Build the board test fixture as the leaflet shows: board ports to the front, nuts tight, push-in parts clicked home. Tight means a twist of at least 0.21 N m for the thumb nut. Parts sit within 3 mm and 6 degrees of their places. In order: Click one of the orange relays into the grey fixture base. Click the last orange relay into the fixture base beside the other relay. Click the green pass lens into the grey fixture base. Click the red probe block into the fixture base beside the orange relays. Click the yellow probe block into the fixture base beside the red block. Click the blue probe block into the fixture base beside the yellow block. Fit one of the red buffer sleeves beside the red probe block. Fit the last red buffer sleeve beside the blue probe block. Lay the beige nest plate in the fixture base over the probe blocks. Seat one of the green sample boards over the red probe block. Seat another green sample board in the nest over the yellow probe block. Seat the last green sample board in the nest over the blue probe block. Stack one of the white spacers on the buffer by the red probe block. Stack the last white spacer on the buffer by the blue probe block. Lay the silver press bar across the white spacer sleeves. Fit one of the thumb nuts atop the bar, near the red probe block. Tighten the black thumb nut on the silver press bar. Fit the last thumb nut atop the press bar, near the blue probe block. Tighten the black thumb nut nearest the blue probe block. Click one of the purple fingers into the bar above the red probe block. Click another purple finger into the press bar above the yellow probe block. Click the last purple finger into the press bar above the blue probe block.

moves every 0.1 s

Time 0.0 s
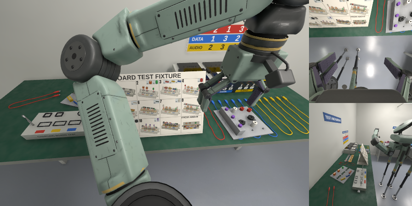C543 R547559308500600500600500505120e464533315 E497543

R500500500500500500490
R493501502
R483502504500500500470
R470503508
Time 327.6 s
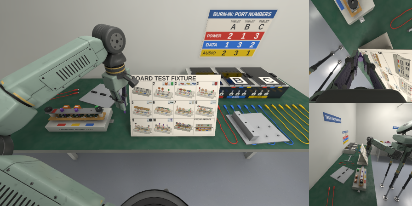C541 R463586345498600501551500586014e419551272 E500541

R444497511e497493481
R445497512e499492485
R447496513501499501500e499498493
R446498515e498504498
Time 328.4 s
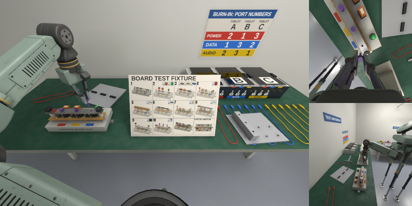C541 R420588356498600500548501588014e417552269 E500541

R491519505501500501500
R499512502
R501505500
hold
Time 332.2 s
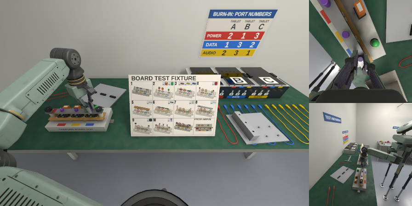C541 R419605359499600501548500587014e415562270 E500541

R500497501500500500510
R500497501500500500509
hold
R500499500
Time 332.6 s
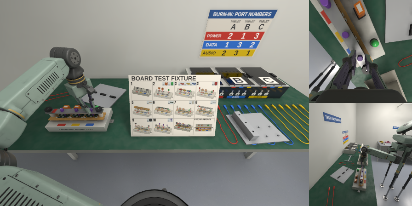C541 R419605359499600501549500587023e415562270 E500541

hold
hold
R500489500
R501479499500500500503
R504471495
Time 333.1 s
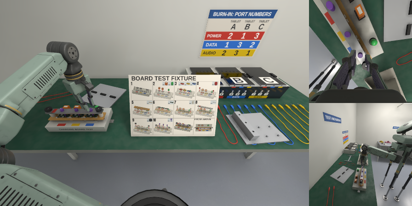C541 R420599359498600501549500587026e415559270 E500541

R508469490500500500511
R515470479
R522473470500500500518
R526476464
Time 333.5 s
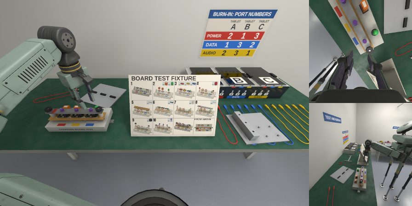C541 R427586349498600502548500587044e416553264 E500541

R527477462499500499516
R526478463
R524480466499500499508
R519486474
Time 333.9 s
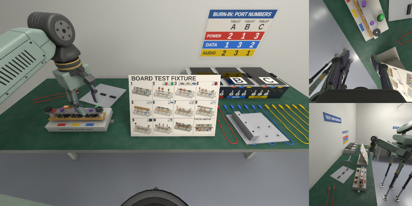C541 R437578334498600501548500587061e415549253 E500541

R513491483
R506495492
hold
R500500500
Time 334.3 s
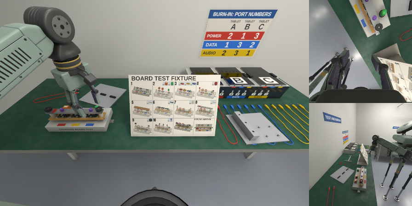C541 R440576331499600501548500587061e416547250 E500541

hold
hold
hold
hold
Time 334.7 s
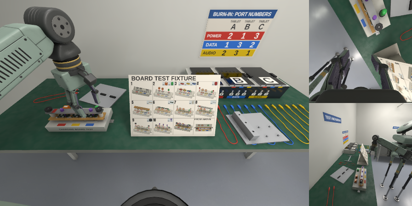C541 R440576331499600501549500587061e416547250 E500541

hold
hold
hold
hold
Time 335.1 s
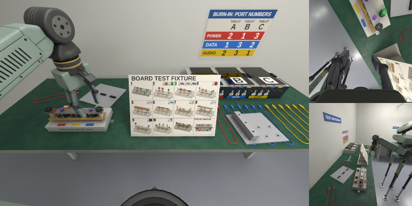C541 R440576331499600501549500587061e416547250 E500541

done
